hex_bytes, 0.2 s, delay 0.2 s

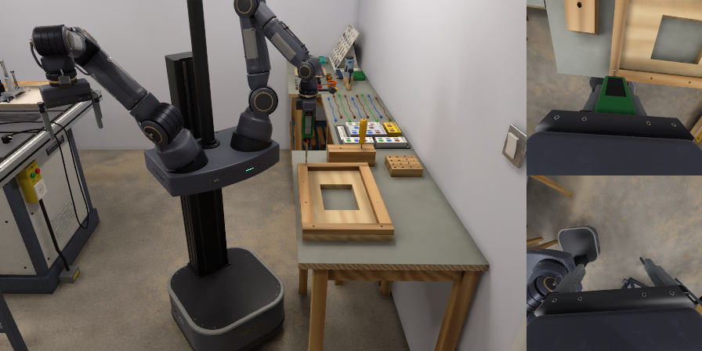R -500 410 990, 0 100 0, -83 0 -56, 110. L 155 606 1432, 0 100 0, -1 0 -100, 42. Base. Camera 810, -1 49 87, 100 2 0

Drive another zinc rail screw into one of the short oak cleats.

8008008008008008000007FF80080A800800800B5D800800800
